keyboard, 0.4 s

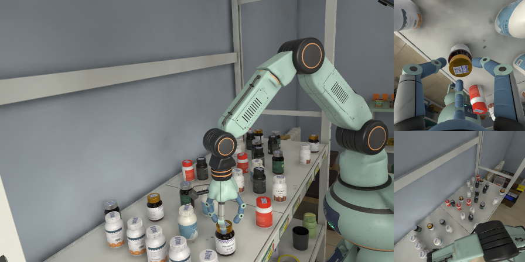R 42 500 743, 0 100 0, 21 0 98, 56, tips 0 -36 146, 31 18 146, -31 18 146. Base. Camera 601, -2 27 96, 100 8 0

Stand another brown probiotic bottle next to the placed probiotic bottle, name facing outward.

> f10 x10 thumb 0 5 1 index 2 1 1 middle 3 -1 1
